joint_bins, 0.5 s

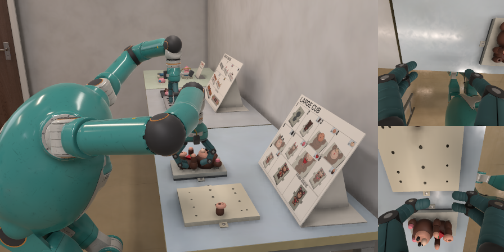R joints 120 67 -71 119 104 -92 -107, 436 -129 98, 1 1 -100, -99 -11 -1, 37, tips 0 -28 130, 12 27 131, -12 26 131. L joints 134 100 -75 124 -61 101 -28, 386 293 194, 1 0 -100, 9 -100 0, 94, tips 0 56 146, 12 -55 147, -12 -55 147. Torso joints 347. Base. Camera 371 -1196 596, 4 95 -32, 100 -5 -2

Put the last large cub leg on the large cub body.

113 174 122 104 124 131 117 76 128 128 128 128 128 128 128 128 128 128 128 128 128 128 129 128 191 128 128 128 128 128 128 128 128 128 127 128 128 128
